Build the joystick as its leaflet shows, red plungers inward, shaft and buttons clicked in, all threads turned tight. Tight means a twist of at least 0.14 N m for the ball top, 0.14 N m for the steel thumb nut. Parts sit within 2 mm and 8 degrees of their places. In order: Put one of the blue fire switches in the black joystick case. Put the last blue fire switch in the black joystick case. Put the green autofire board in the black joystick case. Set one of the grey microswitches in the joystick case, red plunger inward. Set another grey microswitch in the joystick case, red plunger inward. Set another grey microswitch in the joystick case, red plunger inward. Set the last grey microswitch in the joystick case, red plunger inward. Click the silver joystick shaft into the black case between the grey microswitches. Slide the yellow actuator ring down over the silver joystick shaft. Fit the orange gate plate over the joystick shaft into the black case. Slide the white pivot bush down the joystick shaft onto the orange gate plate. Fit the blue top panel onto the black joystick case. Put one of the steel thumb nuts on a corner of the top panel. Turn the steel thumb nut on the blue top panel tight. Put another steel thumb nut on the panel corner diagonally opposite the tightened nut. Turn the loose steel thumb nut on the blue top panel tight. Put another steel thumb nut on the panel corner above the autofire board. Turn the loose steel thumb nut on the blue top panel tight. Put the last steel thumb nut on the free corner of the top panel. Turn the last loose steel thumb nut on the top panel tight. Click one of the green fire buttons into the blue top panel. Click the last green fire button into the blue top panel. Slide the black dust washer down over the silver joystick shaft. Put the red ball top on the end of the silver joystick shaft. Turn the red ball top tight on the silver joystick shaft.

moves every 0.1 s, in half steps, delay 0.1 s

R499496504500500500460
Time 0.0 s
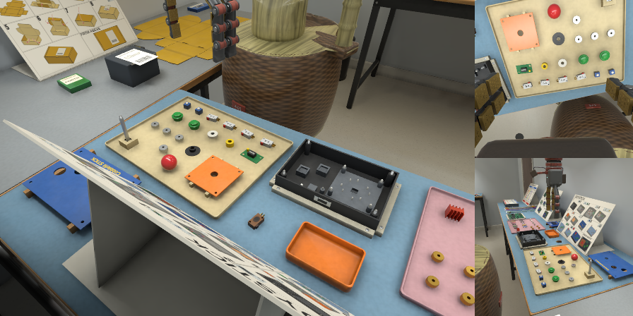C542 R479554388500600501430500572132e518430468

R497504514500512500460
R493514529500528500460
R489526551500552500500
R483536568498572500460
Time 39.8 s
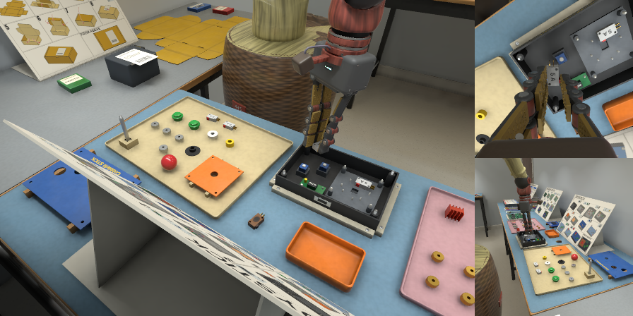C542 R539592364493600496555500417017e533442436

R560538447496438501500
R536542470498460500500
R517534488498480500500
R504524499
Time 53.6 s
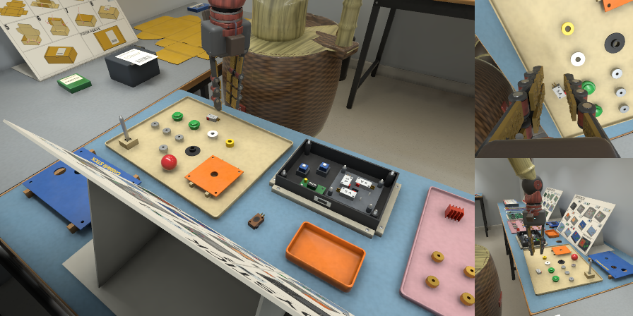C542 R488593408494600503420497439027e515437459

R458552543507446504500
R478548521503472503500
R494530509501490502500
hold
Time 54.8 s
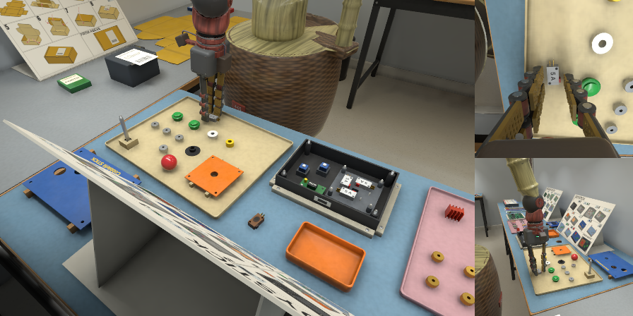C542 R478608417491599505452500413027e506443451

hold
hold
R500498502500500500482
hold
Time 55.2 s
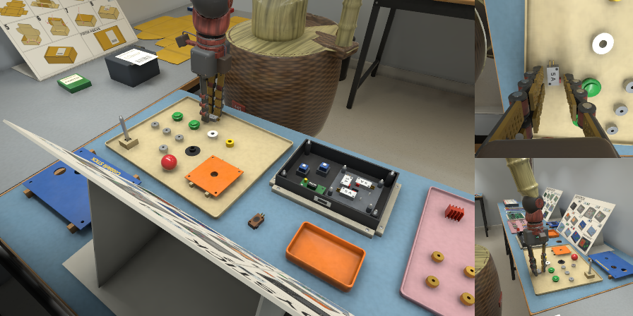C542 R478608417491599505451500413027e506443451

hold
hold
hold
hold
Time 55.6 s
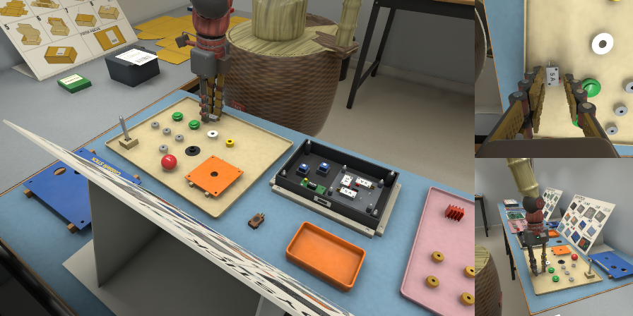C542 R478608417491599505451500413026e506443450

hold
hold
hold
hold
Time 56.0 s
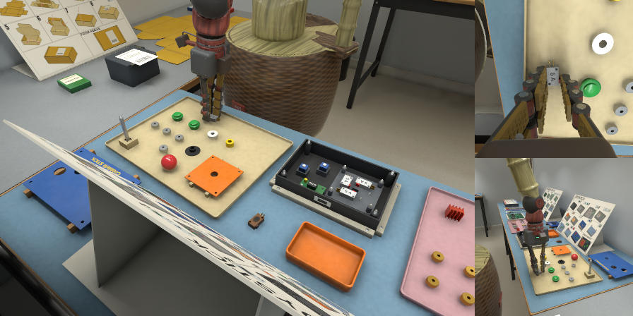C542 R478608417491599505451500413018e506443450

hold
hold
hold
hold
R504474501500502500500
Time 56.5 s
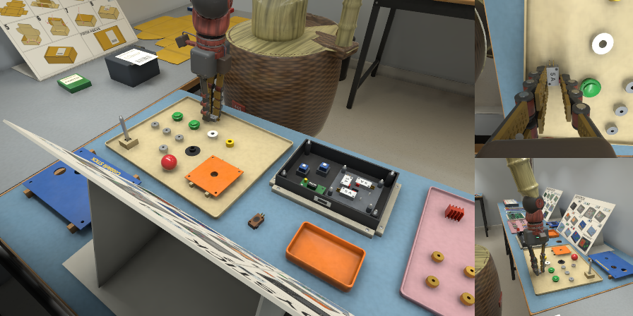C542 R478608417491599505451500413017e506443450

R509450496500506500500
R528430478498516500500
R551428459499528498500
R573442440499542498500
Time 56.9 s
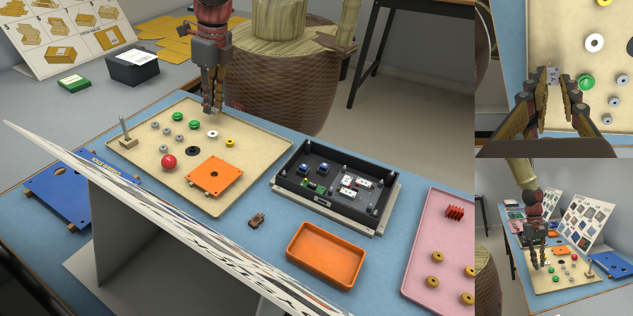C542 R481600415491599505447499415017e511439456

R586464426497552495500
R594486420497556495500
R596496419497556495500
R596498419497556495500
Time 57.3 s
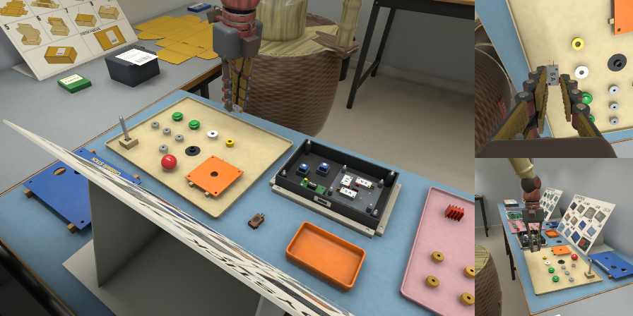C542 R499592399493600507419498441017e519438452

R598498419497558495500
R598496421497558495500
R598498421497558495500
R596498419499558496500
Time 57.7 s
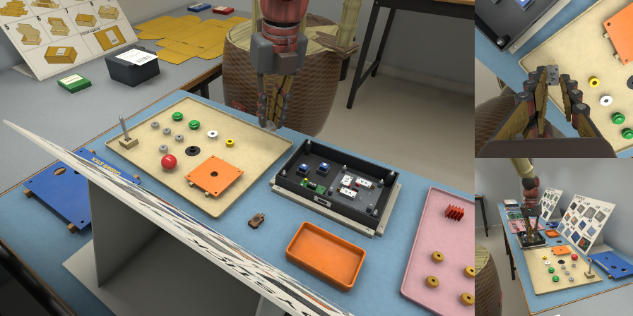C542 R516592384497600508404499472017e524440444

R596498419500558498500
R596498419500558498500
R596500421500556498500
R593504422501556496500
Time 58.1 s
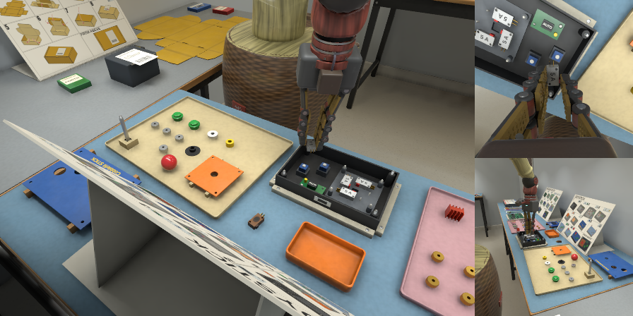C542 R536591367500600509401499512017e531445432

R591512424501554496500
R577528437500546498500
R560540451500536498500
R533542473499522498500
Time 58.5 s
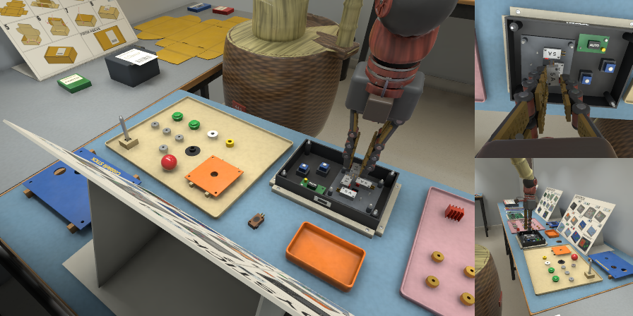C542 R555596350504599510413498549017e539455418

R513534489
R502522500498504500500
R500512502
R500506502
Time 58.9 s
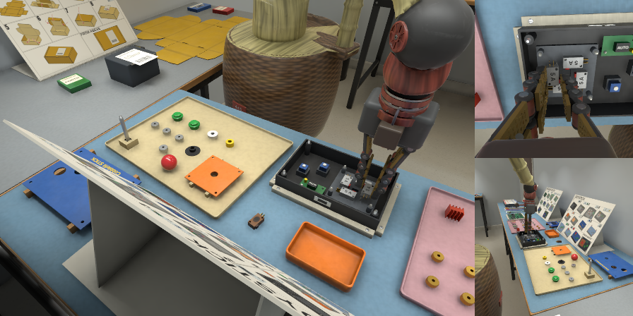C542 R558602347505599509417499555017e540458415

hold
hold
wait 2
R501498504
R501502502
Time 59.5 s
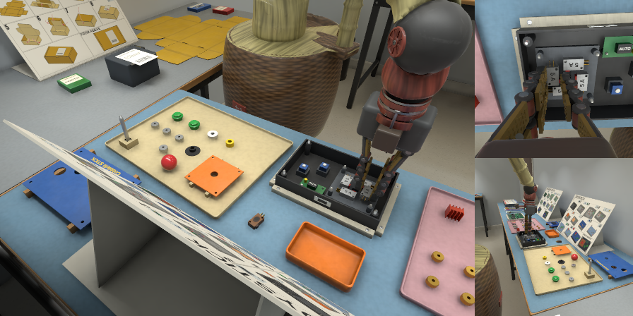C542 R558603347505599509417499556017e541459414

R501506502
R500508502
R499508504
hold
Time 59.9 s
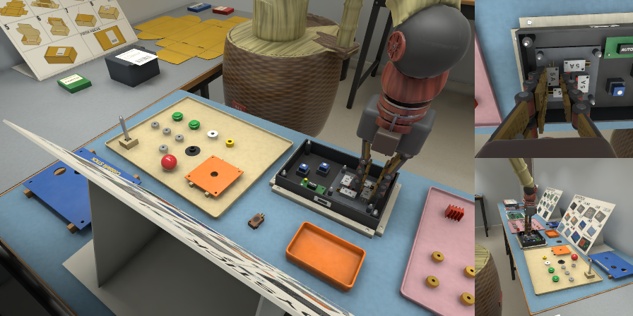C542 R558605347505599509417499556017e541460413

hold
R500498502500498500510
R500498502500498500505
hold
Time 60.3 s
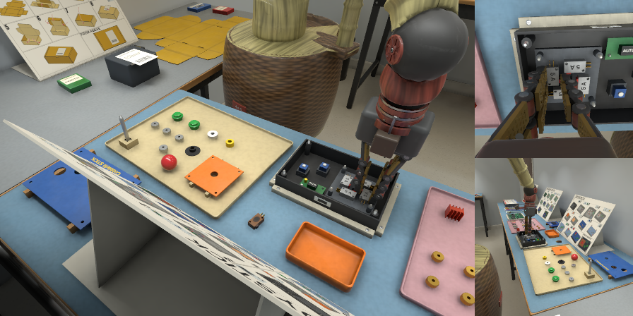C542 R558605347505599509417499555017e541460413

hold
hold
hold
hold
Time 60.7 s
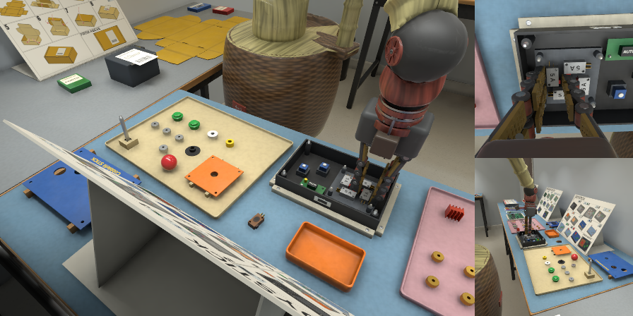C542 R558606347505599509417499555022e541460413

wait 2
R499472504
R495446505
R484412508
R465400516
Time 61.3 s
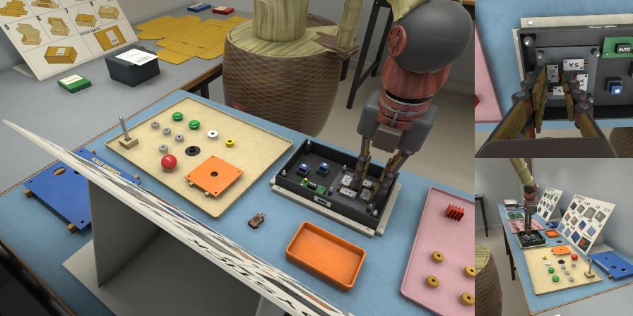C542 R558601347505599509417499555022e540457415

R437404523498502501500
R411426534
R392454537500502502500
R383478539500502502500
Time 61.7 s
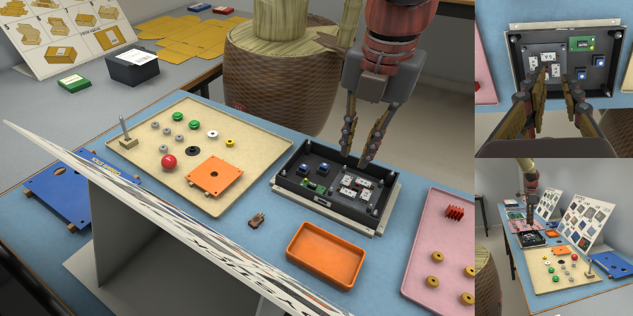C542 R546583352505600507417500556022e533446427

R378494542
R378498542499502504500
R378498542499502504500
R380498545499502504500
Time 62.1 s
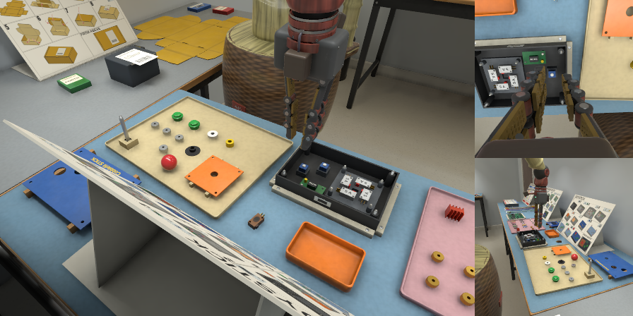C542 R522581359505600506418500557022e524442435

R378498544497502503500
R378498544497502503500
R376498542499502504500
R378498542499502504500
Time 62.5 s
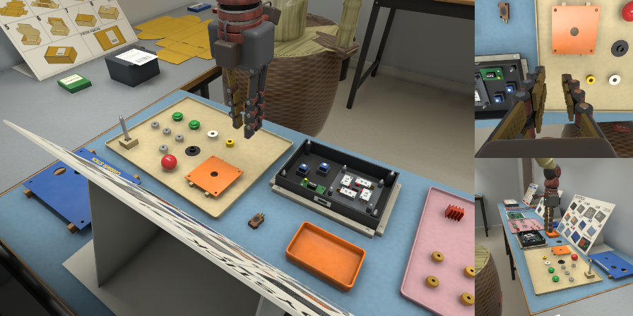C542 R498581368504600504419501558022e515441440

R378500542499502504500
R378498542499502506500
R378498544499502506500
R378498544497502503500
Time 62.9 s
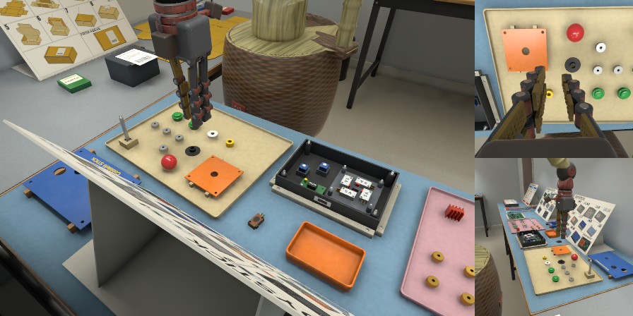C542 R470581377503600503420500560022e504441444

R376500542497502503500
R377500540
R383506541499502504500
R394512538
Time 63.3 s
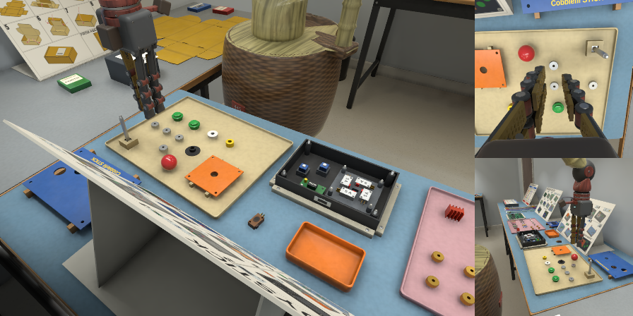C542 R448581384502600501420501561022e496442446

R421522530499502504500
R450528519
R477522509
hold
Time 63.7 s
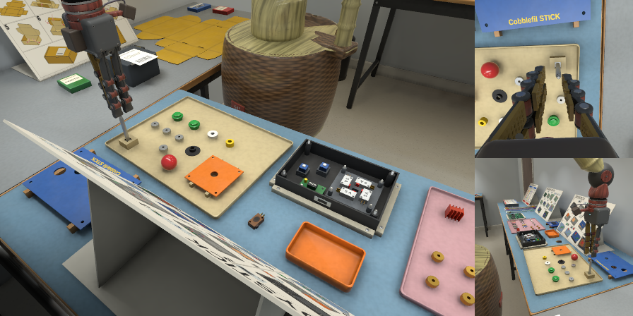C542 R431585389501600500421501562022e487446446

hold
hold
R499516504
R499534504
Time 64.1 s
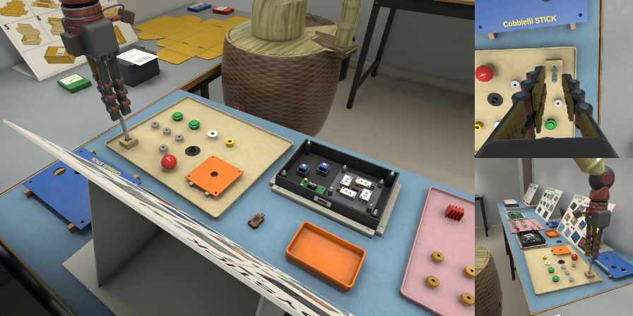C542 R431586390500600500421500561022e486447445

R500546502
R500538502
R501526502
R501510504
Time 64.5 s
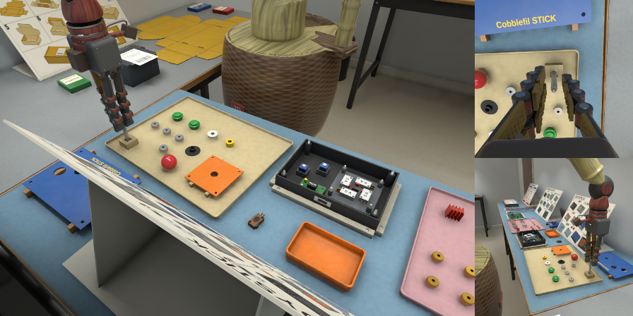C542 R430595390500600500421500561022e483450442

hold
hold
R500496502498500500477
hold
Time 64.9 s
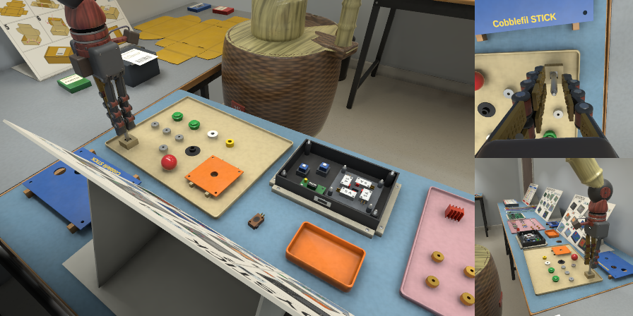C542 R431596390500600500421500561022e482451441

R500496502500500500500
hold
hold
hold
